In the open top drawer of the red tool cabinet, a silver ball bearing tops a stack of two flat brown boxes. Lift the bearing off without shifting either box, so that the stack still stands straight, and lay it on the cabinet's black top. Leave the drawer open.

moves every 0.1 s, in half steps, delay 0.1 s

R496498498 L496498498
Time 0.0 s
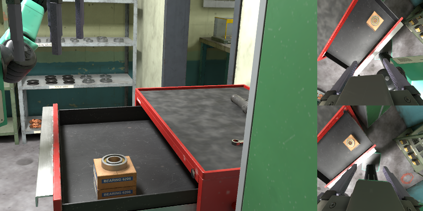C518 R440533419500600500451500413080e383496377 L438533479500600500451500413080e402508531

L504508491
L515522480499502497500e529506504
L527536468497502497500e540508502
L538548458496504494500
L543558451497506492500
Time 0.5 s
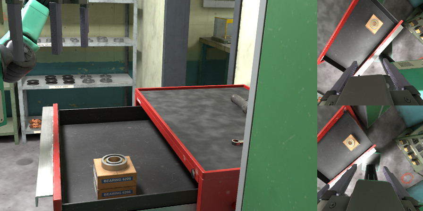C518 R440533419499600500451500413080e383496377 L443539474501600499450500413080e407509531

L545562447495506491500
L545566446493506491500e551506494
L545568447493506491500e551510492
L546570450491508490500e540504487
L545572452491508490500
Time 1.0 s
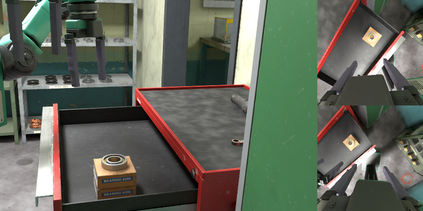C518 R440533419499600500451500413080e383496377 L456558460508600495445500417080e419509528

L540574452493506491500
L537578455493506491500
L534578462493506491500
L529576469495504491500
L521568476496502494500
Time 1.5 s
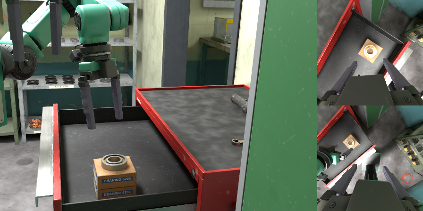C518 R440533419499600500451500413080e383496377 L467579449515598489440500420080e429508522

L513556486
L506538492
L502516496
L498502499
hold
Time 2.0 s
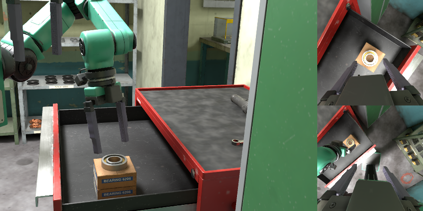C518 R440533419499600500451500413080e383496377 L471590446516598488440500420080e435508517

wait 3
L496498498
hold
hold
L496500498
L499518497
L502536494
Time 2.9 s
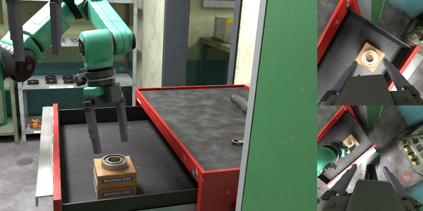C518 R440533419499600500451500413080e383496377 L470590446517598487440500420080e435508517

L504538495e524514489
L503532497e522516494
L501520498
L498510499
hold
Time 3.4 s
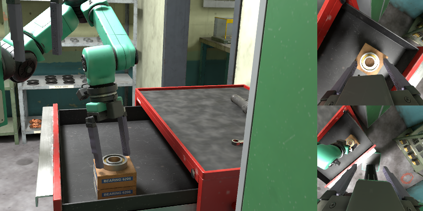C518 R440533419499600500451500413080e383496377 L472599445516598487440500420080e440511514

hold
hold
hold
L498498499500500500460
L496498498500500500460
L496498498500500500460
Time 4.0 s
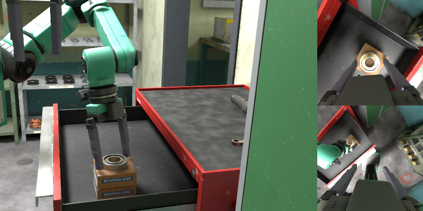C518 R440533419499600500451500413080e383496377 L472600445517598487440500420080e440511514

L498498499500500500460
L498498499500500500490
L497498501500500500490
L497490501500500500490
L498476499
L500454500
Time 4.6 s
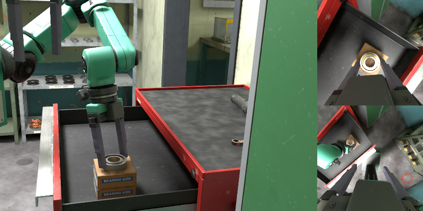C518 R440533419499600500451500413080e383496377 L472600445516598487440500420061e440511515

L501436503
L508430508
L519436512
L519454512
R498500499 L508478506
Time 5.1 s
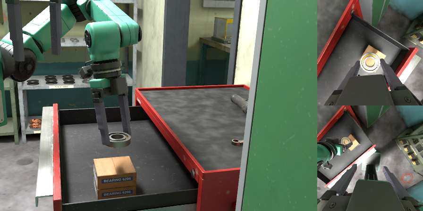C518 R439533419499600500451500413080e383496377 L474584447516598487440500420061e436511519

L500492500501500498500
hold
hold
hold
L519498512500494500500
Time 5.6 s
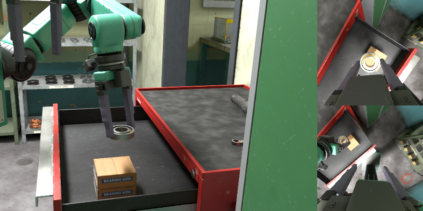C518 R440533419499600500451500413080e383496377 L476582447517598488439500420061e435511519

L539498526500488500500
L552498536500480500500
L559498539501472498500
L559498539501468498500
L556496537501468498500
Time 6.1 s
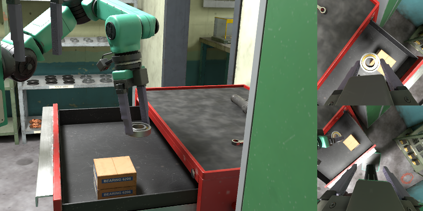C518 R440533419499600500451500413080e383496377 L487582454518598490452500412061e437512520

L552496536501468498500
L551496533501468498500
L553496534501468498500
L556496537501468498500
L559496541501468498500
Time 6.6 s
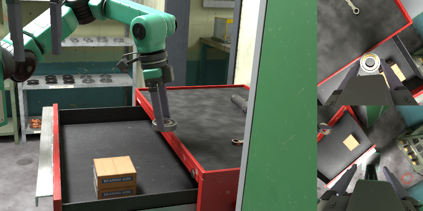C518 R440533419499600500451500413080e383496377 L503582465520598496481500402061e439512517

L564498543498470499500
L565502541499478497500
L558508536501486498500
L539520526
L520528513
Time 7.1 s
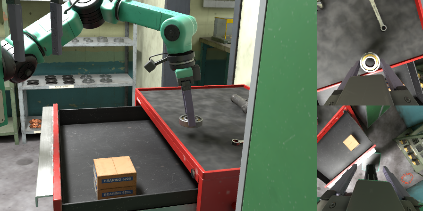C518 R440533419499600500451500413080e383496377 L520583476520598501504500400061e446515511

L507526505
L498518499
L496510498
L496504498
L496500498
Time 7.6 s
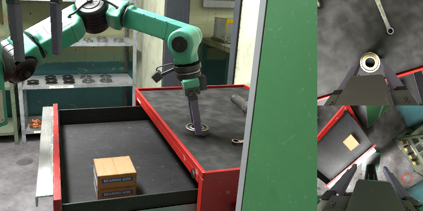C518 R440533419499600500451500413080e382496377 L524590478521598501505500400061e448517511

L496498500
hold
hold
hold
hold
L496498498500500500519
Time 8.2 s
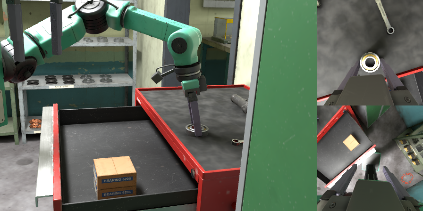C518 R440533419499600500451500413080e383496377 L524591478521598501505500400061e448518511

hold
hold
hold
L497484501
L496456500
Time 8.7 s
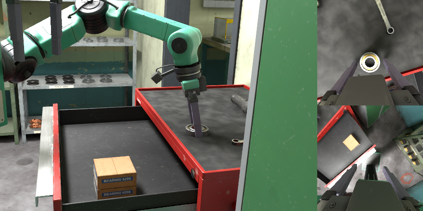C518 R440533419499600500451500413080e383496377 L523590478520598501505500400080e448518511

L492428499
L488408497
L487406499
L490416498
L492442499
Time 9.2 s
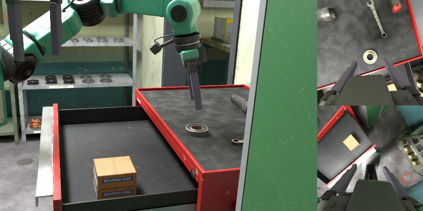C518 R439533419499600500451500413080e383496377 L522569478521598501504500400080e445512510

hold
L497494501e504506502
hold
hold
hold
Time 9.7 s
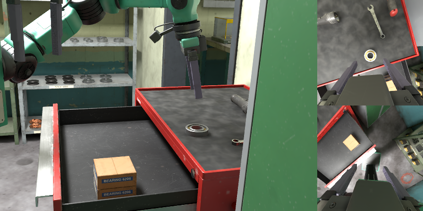C518 R440533419499600500451500413080e383496377 L522565478521598501505500400080e444511510

hold
hold
L494498498
hold
hold
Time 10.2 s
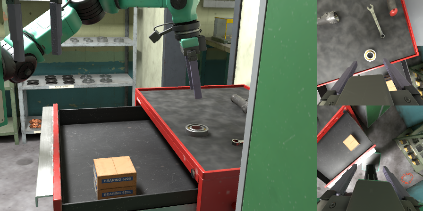C518 R440533419499600500451500413080e383496377 L521565478521598501505500400080e444511510

hold
hold
hold
hold
hold
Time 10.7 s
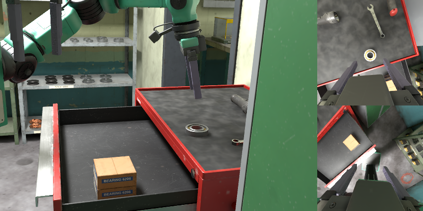C518 R440533419499600500451500413080e383496377 L521565478521598501505500400080e444511510

hold
hold
hold
hold
hold
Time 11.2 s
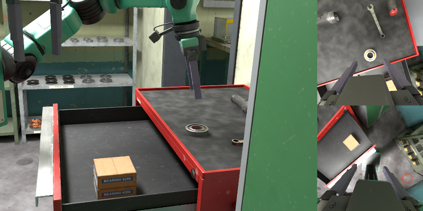C518 R440533419499600500451500413080e383496377 L521565478521598501505500400080e444511510

done
